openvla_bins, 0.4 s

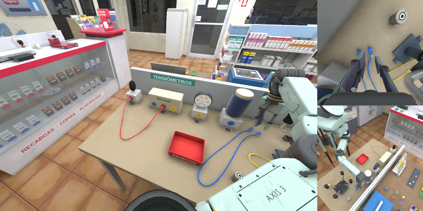R 529 98 577, 7 85 52, 37 46 -81, 26. Base. Camera 518, 0 -76 -64

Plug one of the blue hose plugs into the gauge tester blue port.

127 150 139 128 130 128 56 128 128 128
